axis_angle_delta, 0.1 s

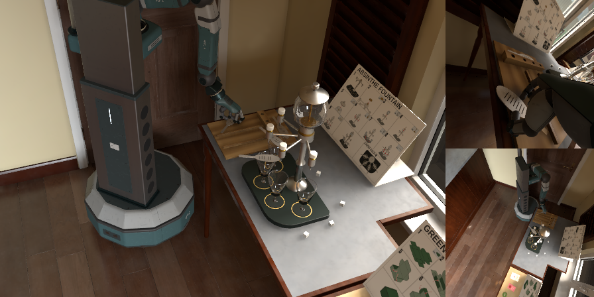R 66 -460 6, 1 0 -100, -3 -100 0, 18, tips 17 23 107, 18 68 108, 6 45 63. Base. Camera -1528 -1091 1415, 68 28 -67, 41 -91 4

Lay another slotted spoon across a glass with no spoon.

position: 0.0 -0.1 1.0; rotation: -0.98 0.11 -0.17 0.1; gripper: 0.3; thumb: 0.0 0.8 -0.3; index: 0.2 -1.0 -0.4; middle: 0.0 0.0 0.0
base: 0.0 0.0 0.0
